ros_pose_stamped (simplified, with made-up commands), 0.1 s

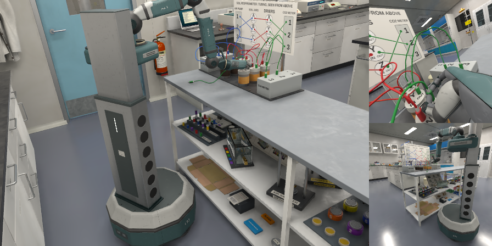R 557 -397 924, 91 -5 -42, -2 -100 6, 3, tips 18 34 106, 18 57 107, 6 45 63. Base. Camera -1044 -1131 1437, 71 55 -44, 58 -81 -8
pose: {position: {x: 0.5569, y: -0.3969, z: 0.9239}, orientation: {x: 0.842, y: 0.005, z: 0.538, w: 0.031}}
gripper: {position: 0.0026}
thumb: {thumb_x: 0.0177, thumb_y: 0.0337, thumb_z: 0.1064}
index: {index_x: 0.0184, index_y: 0.0574, index_z: 0.1074}
middle: {middle_x: 0.0063, middle_y: 0.0451, middle_z: 0.0632}
base: {forward: 0.0000, left: 0.0000, turn_left: 0.000}

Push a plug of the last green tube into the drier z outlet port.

pose: {position: {x: 0.5572, y: -0.3979, z: 0.9186}, orientation: {x: 0.844, y: 0.006, z: 0.535, w: 0.032}}
gripper: {position: 0.0000}
thumb: {thumb_x: 0.0185, thumb_y: 0.0414, thumb_z: 0.1025}
index: {index_x: 0.0204, index_y: 0.0507, index_z: 0.1036}
middle: {middle_x: 0.0063, middle_y: 0.0452, middle_z: 0.0632}
base: {forward: -0.0001, left: 0.0000, turn_left: 0.000}
